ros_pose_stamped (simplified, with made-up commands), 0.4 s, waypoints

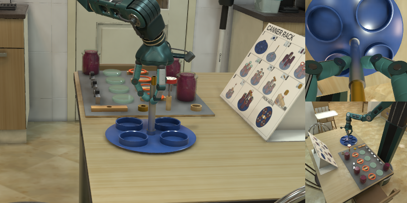R 309 -391 112, -5 -2 -100, -81 -58 5, 10, tips 0 -16 152, 13 8 151, -8 4 149. Base. Camera -176 -1592 509, 36 88 -30, 93 -36 5
pose: {position: {x: 0.3094, y: -0.3915, z: 0.1117}, orientation: {x: 0.889, y: -0.457, z: -0.016, w: 0.021}}
gripper: {position: 0.0104}
thumb: {thumb_x: 0.0000, thumb_y: -0.0160, thumb_z: 0.1517}
index: {index_x: 0.0135, index_y: 0.0078, index_z: 0.1511}
middle: {middle_x: -0.0077, middle_y: 0.0044, middle_z: 0.1487}
base: {forward: 0.0000, left: 0.0000, turn_left: 0.000}

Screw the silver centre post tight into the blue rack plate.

pose: {position: {x: 0.3107, y: -0.3942, z: 0.1136}, orientation: {x: 0.646, y: -0.763, z: -0.023, w: 0.014}}
gripper: {position: 0.0106}
thumb: {thumb_x: 0.0000, thumb_y: 0.0092, thumb_z: 0.1366}
index: {index_x: -0.0145, index_y: -0.0112, index_z: 0.1291}
middle: {middle_x: 0.0110, middle_y: -0.0071, middle_z: 0.1346}
